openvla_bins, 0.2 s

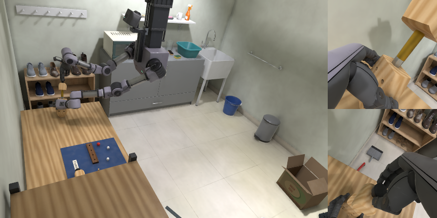R -798 -236 1787, -9 99 15, -50 -17 85, 26, tips 15 23 124, 22 65 125, 5 64 126, -12 43 56, -28 41 51. L -815 -40 1815, -35 15 92, 93 17 32, 75, tips 16 -1 124, 25 -91 126, 5 -91 125, -15 -92 121, -34 -75 112. Base. Camera 1200, 18 -82 -54

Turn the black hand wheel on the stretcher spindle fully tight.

128 128 128 128 127 127 70 126 123 129 128 132 129 128 131 129 128 128 128 128 128 128 128 128 128 128 128 128 161 128 128 128 128 128 128 128 128 128 128 128 128 128 128 128 128 128 128
